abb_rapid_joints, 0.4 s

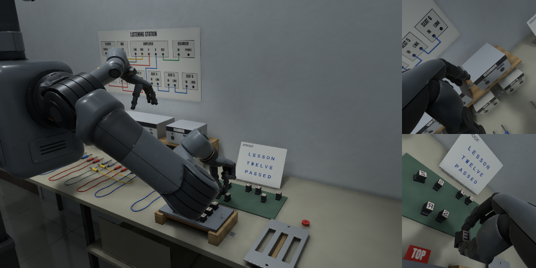R joints 17 54 -45 112 9 -73 64, 551 -267 106, 0 -18 -98, 98 -18 4, 7, tips 16 30 123, 25 62 125, 6 44 67, -13 41 60. L joints 40 46 -27 121 38 -97 51, 583 169 345, 0 0 -100, -100 0 0, 96, tips 17 13 122, 29 -106 123, 6 -107 125, -18 -107 121. Torso joints 725. Base. Camera -225 -776 607, 75 59 -31, 61 -79 -1
T_ROB_R: MoveAbsJ [16.8,54.1,-44.9,112.1,9.4,-72.5,64.5], vmax, fine, tool0;
T_ROB_R: g_MoveTo 6.6;
T_ROB_R: Set_thumb [16.3,29.7,123.2];
T_ROB_R: Set_index [24.8,61.6,125.0];
T_ROB_R: Set_middle [5.6,43.9,67.0];
T_ROB_R: Set_ring [-13.3,41.1,60.3];
T_ROB_L: MoveAbsJ [39.6,46.1,-27.1,120.8,38.2,-97.5,50.7], vmax, fine, tool0;
T_ROB_L: g_MoveTo 96.0;
T_ROB_L: Set_thumb [16.9,12.7,122.0];
T_ROB_L: Set_index [29.1,-106.0,123.5];
T_ROB_L: Set_middle [5.6,-106.9,124.6];
T_ROB_L: Set_ring [-18.0,-107.0,121.0];
Set_torso [725.5];
Set_base [0.0,0.0,0.0];

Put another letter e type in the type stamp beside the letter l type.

T_ROB_R: MoveAbsJ [12.6,54.9,-45.8,121.7,9.5,-84.4,65.9], vmax, fine, tool0;
T_ROB_R: g_MoveTo 0.0;
T_ROB_R: Set_thumb [17.8,34.5,122.4];
T_ROB_R: Set_index [24.9,57.3,123.4];
T_ROB_R: Set_middle [5.6,43.9,66.9];
T_ROB_R: Set_ring [-13.2,41.1,60.3];
T_ROB_L: MoveAbsJ [39.6,46.1,-27.1,120.7,38.1,-97.4,50.7], vmax, fine, tool0;
